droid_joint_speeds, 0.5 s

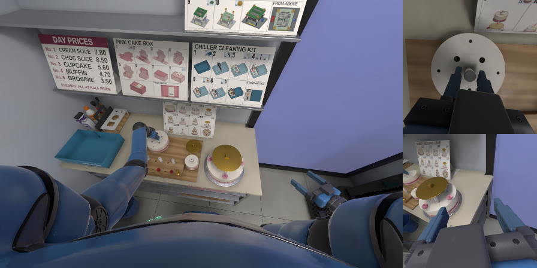R joints 78 -1 107 70 -111 -80, 331 -464 292, 81 42 -41, 46 -89 0, 94. L joints 21 30 51 12 -65 -38, 642 388 98, 33 -8 -94, -22 -98 0, 33. Torso joints 845. Base. Camera 102 5 940, 58 4 -82, 7 -100 0

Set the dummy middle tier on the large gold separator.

[0.00, 0.00, 0.00, 0.00, 0.00, 0.00, 0.00, 0.00, 0.00, 0.03, 0.00, -0.02, 0.01, 1.00, 0.000, 0.000, 0.000, 0.000]
